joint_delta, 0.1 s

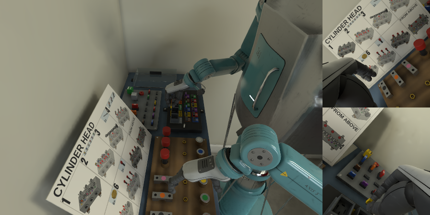R joints 0 23 -35 120 -14 -74 49, 384 -159 73, 10 0 -100, 99 -10 10, 0, tips 15 40 124, 16 55 125, 6 45 62. L joints -20 28 1 144 15 -82 22, 306 274 147, -3 0 -100, -100 0 3, 96, tips 15 12 123, 21 -106 124, 4 -106 125. Torso joints 417. Base. Camera 374 547 647, 6 -76 -64, -100 -8 0

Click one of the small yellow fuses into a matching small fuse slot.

R422529491565456501527500t501508497i501492498m500500500 L500500500501500499500500
